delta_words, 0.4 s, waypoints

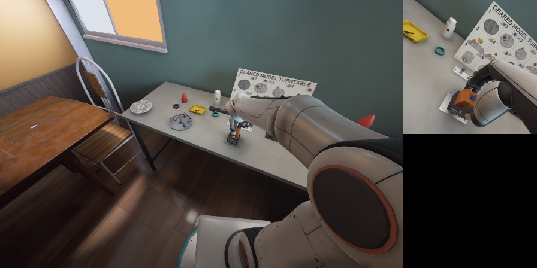R 181 560 544, 1 100 1, 45 -1 89, 36, tips 21 37 176, 34 94 178, 9 95 177, -15 61 79, -31 60 72. Camera 636, 0 73 68, 100 0 0

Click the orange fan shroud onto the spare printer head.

R right 1 down 9 near 1 tipnear 1 ccw 1 close 15t503538487i498482495m499482493r500501500l501499501
